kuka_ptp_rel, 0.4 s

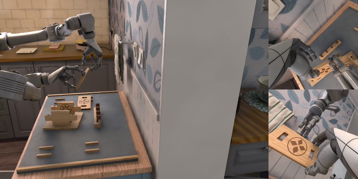R joints 79 36 -102 117 -22 -105 114, 651 -11 1055, 87 -1 -48, 48 -1 87, 74, tips 11 5 134, 25 95 135, 7 95 135, -11 47 60. L joints 92 34 -59 78 85 -101 61, 696 46 1117, -47 1 -88, -88 1 47, 33, tips 15 -26 135, 26 -76 135, 7 -76 136, -11 -44 72. Torso joints 694. Base. Camera 893 -1191 1467, 4 93 -37, 100 -4 0

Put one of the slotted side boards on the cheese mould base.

R: PTP_REL {A1 -0.07, A2 0.17, A3 -0.14, A4 0.11, A5 -0.61, A6 0.00, A7 -0.07}
R: GRIP(59.0)
R: SET_thumb({thumb_x -1.0, thumb_y -0.5, thumb_z 0.0})
L: PTP_REL {A1 0.09, A2 -0.17, A3 -0.02, A4 -0.15, A5 -0.02, A6 -0.02, A7 0.04}
L: GRIP(33.1)
